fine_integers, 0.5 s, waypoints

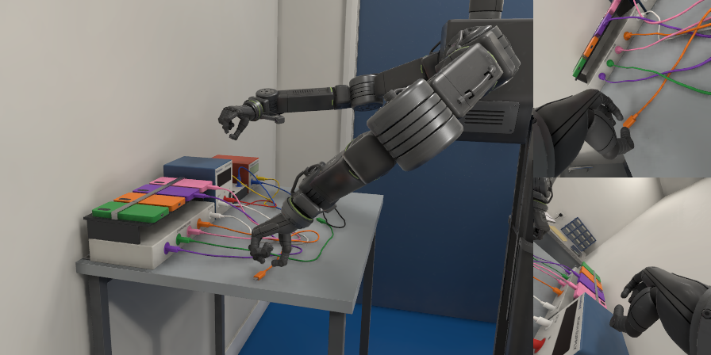R 664 -122 1029, 33 54 -77, 17 77 61, 7, tips 15 26 90, 15 53 92, 6 36 62, -9 34 55, -18 33 50. L 432 284 846, 7 17 -98, -98 19 -3, 6, tips 14 -26 90, 15 -53 92, 6 -36 62, -8 -33 55, -18 -33 50. Base. Camera 178 1184 1255, 27 -93 -24, -96 -28 1
66434,-12182,102939,3979,27001,8981,651,1475,2560,9037,1468,5302,9184,559,3640,6230,-852,3411,5517,-1827,3322,4964,43154,28392,84579,-19050,22928,1298,583,1445,-2622,9031,1474,-5289,9156,560,-3642,6187,-802,-3339,5533,-1805,-3275,4996,0,0,0

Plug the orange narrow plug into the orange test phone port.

66482,-12208,102913,3980,26997,9006,658,1436,2580,9086,1446,5355,9205,557,3648,6201,-853,3412,5531,-1819,3319,4932,44450,26523,81699,-18896,23066,1295,583,1454,-2615,9069,1456,-5323,9155,558,-3673,6184,-804,-3331,5532,-1791,-3276,5002,22,5,-1
